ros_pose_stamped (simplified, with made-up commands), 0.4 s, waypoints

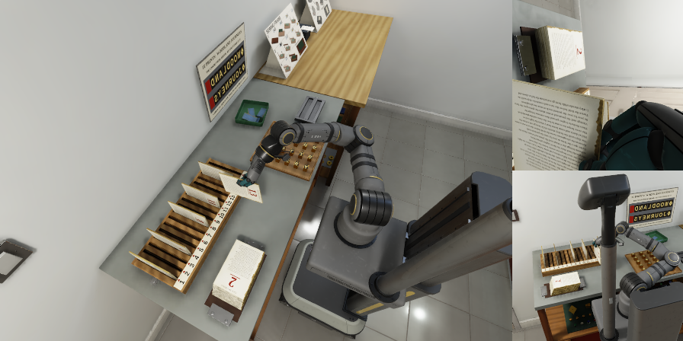R 468 66 200, 62 11 -78, -14 99 3, 0, tips 13 33 104, 18 46 105, 3 45 105. Base. Camera 206 451 887, 28 -52 -81, -90 -43 -4
pose: {position: {x: 0.4679, y: 0.0656, z: 0.1999}, orientation: {x: -0.062, y: 0.941, z: 0.039, w: 0.330}}
gripper: {position: 0.0002}
thumb: {thumb_x: 0.0127, thumb_y: 0.0326, thumb_z: 0.1040}
index: {index_x: 0.0175, index_y: 0.0461, index_z: 0.1047}
middle: {middle_x: 0.0028, middle_y: 0.0446, middle_z: 0.1052}
base: {forward: 0.0000, left: 0.0000, turn_left: 0.000}

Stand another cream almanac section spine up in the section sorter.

pose: {position: {x: 0.6196, y: 0.0666, z: 0.1687}, orientation: {x: -0.055, y: 0.942, z: 0.037, w: 0.329}}
gripper: {position: 0.0000}
thumb: {thumb_x: 0.0141, thumb_y: 0.0445, thumb_z: 0.1000}
index: {index_x: 0.0171, index_y: 0.0391, index_z: 0.1019}
middle: {middle_x: 0.0033, middle_y: 0.0407, middle_z: 0.1034}
base: {forward: 0.0000, left: -0.0002, turn_left: 0.000}
